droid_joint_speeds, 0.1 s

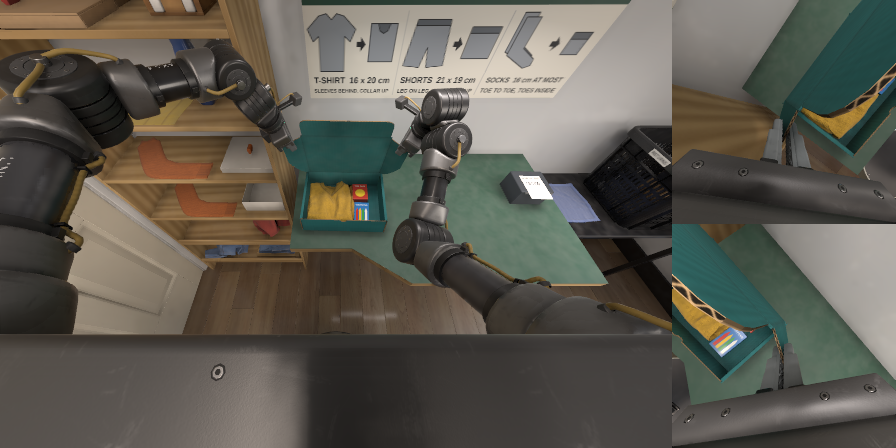R joints 44 -12 17 87 -24 -107 -49, 689 -203 248, 41 18 -89, 82 -51 27, 3. L joints 95 21 -102 74 -57 -4 74, 709 136 251, 40 -22 -89, -88 -38 -29, 7. Torso joints 829. Base. Head 0 57. Camera 121 -3 711, 54 0 -84, 0 -100 0

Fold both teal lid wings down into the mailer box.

[-0.14, 0.02, -0.14, 0.18, 0.17, 0.09, 0.43, 0.93, -0.09, 0.02, 0.14, 0.14, -0.09, -0.22, 0.60, 0.93, 0.001, 0.000, 0.000, 0.00, 0.00, 0.00]
